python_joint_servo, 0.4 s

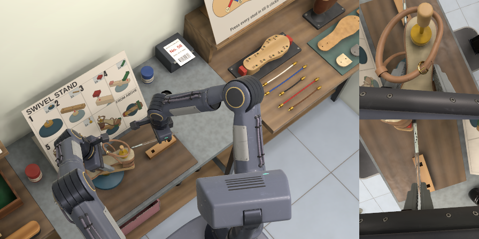R joints 9 42 18 99 -44 50 -39, 487 -180 940, 1 0 -100, 96 -26 1, 5. L joints -12 60 -5 74 16 59 65, 526 10 927, -22 -45 -86, -90 44 0, 52. Torso joints 589. Base. Camera -161 325 2590, 35 -32 -88, -62 -78 4
right.servo_j([0.159, 0.741, 0.315, 1.726, -0.766, 0.878, -0.674])
right.gripper.move(0.005)
left.servo_j([-0.202, 1.053, -0.088, 1.286, 0.280, 1.022, 1.133])
left.gripper.move(0.052)
torso.move(0.589)
base.move(0.000, 0.000, 0.000)

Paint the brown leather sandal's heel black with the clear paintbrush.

right.servo_j([0.173, 0.770, 0.345, 1.661, -0.764, 0.938, -0.823])
right.gripper.move(0.000)
left.servo_j([-0.202, 1.053, -0.090, 1.287, 0.283, 1.017, 1.142])
left.gripper.move(0.032)
